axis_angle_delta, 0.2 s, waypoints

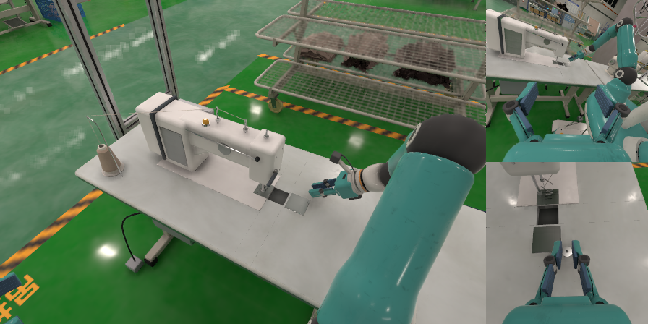R 291 -591 721, 70 16 -69, 22 -98 0, 17. L 447 65 938, -10 -99 -13, -94 5 33, 96. Camera 115 -61 1357, 47 -52 -71, -74 -67 0

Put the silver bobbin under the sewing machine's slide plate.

right position: 2.4 2.9 1.5; rotation: 0.00 0.00 -1.00 4.0; gripper: 0.0
left position: 0.0 0.0 0.0
